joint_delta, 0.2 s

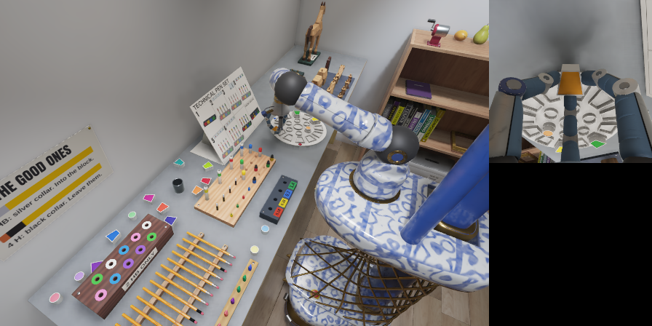R joints -11 70 -65 93 70 66 -19, 504 -248 69, 1 1 -100, 58 -81 0, 26, tips 0 -22 146, 19 11 146, -17 9 146. Torso joints 578. Base. Camera 178 704 822, 33 -63 -70, -88 -47 2

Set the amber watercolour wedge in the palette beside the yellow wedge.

R552502487526509500527485t500506498i493495496m507497497 T502 B500500500
